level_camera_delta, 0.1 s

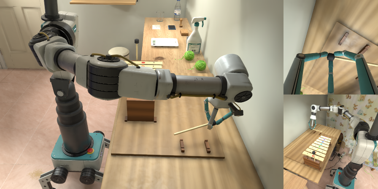R 281 597 662, 7 96 28, -100 6 6, 21, tips 0 -17 199, 15 9 199, -15 9 199. Base. Camera 699, 0 57 82, 100 0 0

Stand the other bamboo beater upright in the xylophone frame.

R483455566526476489485t500509497i486491495m511493496 B500500500
